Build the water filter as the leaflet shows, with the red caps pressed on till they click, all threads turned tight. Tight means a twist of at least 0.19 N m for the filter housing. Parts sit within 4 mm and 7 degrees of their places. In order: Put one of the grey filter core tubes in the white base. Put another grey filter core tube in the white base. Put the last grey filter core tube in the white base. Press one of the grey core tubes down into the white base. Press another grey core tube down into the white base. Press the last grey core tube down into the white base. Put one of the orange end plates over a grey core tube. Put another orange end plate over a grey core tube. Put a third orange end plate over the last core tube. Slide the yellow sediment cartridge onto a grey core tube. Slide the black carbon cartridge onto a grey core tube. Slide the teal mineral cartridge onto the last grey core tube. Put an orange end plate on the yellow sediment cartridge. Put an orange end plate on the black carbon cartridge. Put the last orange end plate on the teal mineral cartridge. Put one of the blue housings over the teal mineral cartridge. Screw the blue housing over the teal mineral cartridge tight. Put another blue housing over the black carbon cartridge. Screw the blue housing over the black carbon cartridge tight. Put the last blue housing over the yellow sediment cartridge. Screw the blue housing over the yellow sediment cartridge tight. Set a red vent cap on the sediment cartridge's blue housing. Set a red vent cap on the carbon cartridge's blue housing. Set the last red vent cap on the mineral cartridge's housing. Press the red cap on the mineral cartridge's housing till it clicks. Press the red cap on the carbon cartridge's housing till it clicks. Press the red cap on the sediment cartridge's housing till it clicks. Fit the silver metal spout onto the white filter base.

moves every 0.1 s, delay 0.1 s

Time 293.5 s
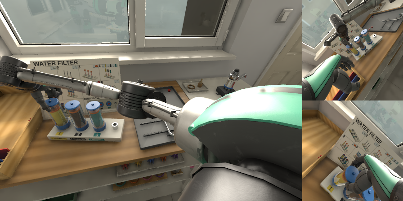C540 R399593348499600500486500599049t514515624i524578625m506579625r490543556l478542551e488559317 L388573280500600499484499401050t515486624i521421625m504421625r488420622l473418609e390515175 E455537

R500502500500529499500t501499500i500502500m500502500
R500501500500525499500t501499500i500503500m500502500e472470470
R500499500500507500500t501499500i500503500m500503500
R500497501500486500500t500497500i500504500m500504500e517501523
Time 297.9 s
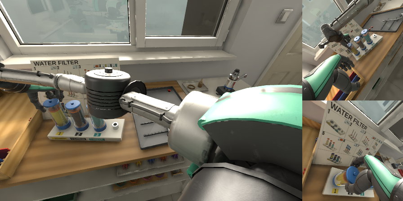C540 R399593348499600500524500597056t514510624i524582625m506581625r490542556l478541551e478546309 L388573280501600499484499401050t515486624i521421625m504421625r488420622l473418609e391515175 E455537

R501500501500463500500m501502500r501497504l501498506
R500500500500454500500r500499505l500500504e540505535
R500499499500449500500l500500503
R501499500499448500500r500501503l500500502
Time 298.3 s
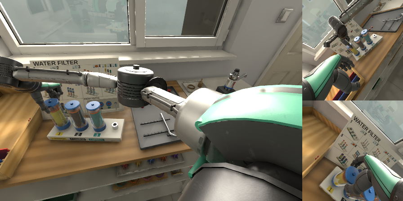C540 R399593348500600501473499596061t515509624i524584625m506584625r490540561l478539556e492550323 L388573280501600499484499401050t515486624i521421625m504421625r488420622l473418609e391515175 E455537

R501499500499448500500r500500502
R500499501499448500500r500500502l501500501
R499499500500449501500t500501500l501500501
R499499500500449501500r500500501
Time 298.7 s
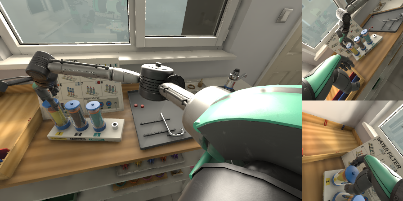C540 R399593348501600501416501554061t515508624i524584625m507584625r490540565l478540558e505552330 L388573280501600499484499401050t515486624i521421625m504421625r488420622l473418609e390515175 E455537

R500499501499450501500
R499498501499451501500t500502500i500498500m500498500
R499499500499460501500t500505500i500495500m500495500
R499499499500471501500t500505500m500495500
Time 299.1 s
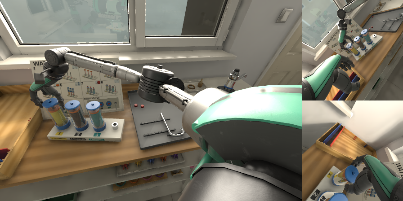C540 R399593348500600501401501486060t515509624i524584625m507584625r490540566l479540559e502553329 L388573280501600499484499401050t515486624i521421625m504421625r488420622l473418609e391515175 E455537

R500500500500478500500t500505500i500495500m500495500
R500499500501480500500t500502500i500499500m500499500
R500499500501481500500t500509499i500496499m500497499r500500498l500500499
R500499500500485500500t500516498i499493499m500494498r500500497l500500497
